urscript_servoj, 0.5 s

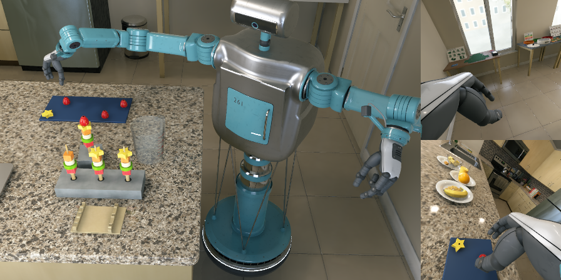R joints 86 75 -59 68 44 -93 76, 467 -699 165, 11 0 -99, 1 -100 0, 58, tips 15 10 125, 21 83 125, 4 83 125. L joints 83 95 -44 104 84 -77 63, 456 509 291, 34 -37 -87, -73 -68 0, 14, tips 15 -27 124, 15 -67 125, 7 -44 74. Torso joints 302. Base. Camera 1266 604 991, -65 -44 -62, -59 81 4
servoj([1.5005, 1.3085, -1.0340, 1.1900, 0.7737, -1.6242, 1.3234]) # right
rq_move(102) # right
set_thumb([0.015, 0.010, 0.125]) # right
set_index([0.021, 0.083, 0.125]) # right
set_middle([0.004, 0.083, 0.125]) # right
servoj([1.4548, 1.6546, -0.7725, 1.8172, 1.4661, -1.3402, 1.0983]) # left
rq_move(218) # left
set_thumb([0.015, -0.027, 0.124]) # left
set_index([0.015, -0.067, 0.125]) # left
set_middle([0.007, -0.044, 0.074]) # left
set_torso([0.302])
set_base([0.000, 0.000, 0.0000])

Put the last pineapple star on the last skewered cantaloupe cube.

servoj([1.4484, 1.2448, -1.1551, 0.8325, 0.7875, -1.3840, 1.3738]) # right
set_thumb([0.016, 0.010, 0.125]) # right
set_middle([0.004, 0.084, 0.126]) # right
servoj([1.4599, 1.6522, -0.7647, 1.8145, 1.4670, -1.3512, 1.0961]) # left
rq_move(217) # left
set_index([0.016, -0.066, 0.125]) # left
set_middle([0.006, -0.044, 0.074]) # left
set_torso([0.299])
set_base([0.000, 0.000, 0.0001])
